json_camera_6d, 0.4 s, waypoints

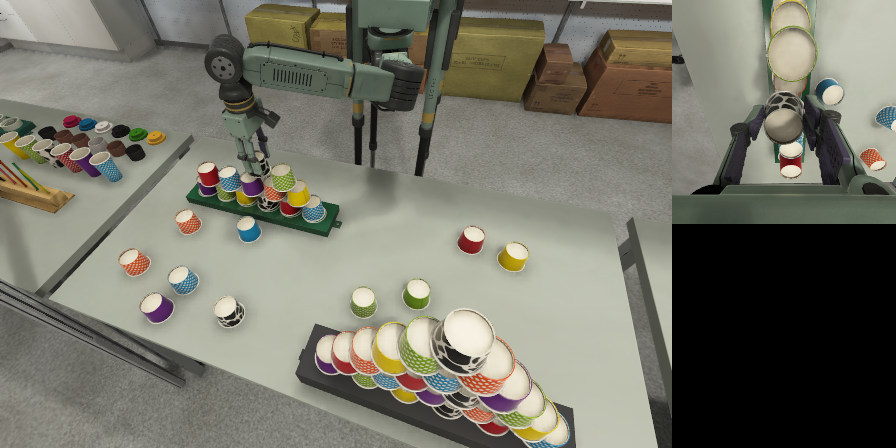R -194 -163 806, 7 61 79, -36 75 -56, 50. Base. Camera 1517, -7 -62 -78
{"arm": {"position": [-0.194, -0.163, 0.806], "rotation": [0.930, 0.246, -0.272, -0.361, 0.749, -0.555], "gripper": 0.050}, "base": [0.000, 0.000, 0.000]}

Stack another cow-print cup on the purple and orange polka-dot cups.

{"arm": {"position": [-0.193, -0.148, 0.801], "rotation": [0.846, 0.382, -0.371, -0.529, 0.686, -0.500], "gripper": 0.050}, "base": [0.000, 0.000, 0.000]}
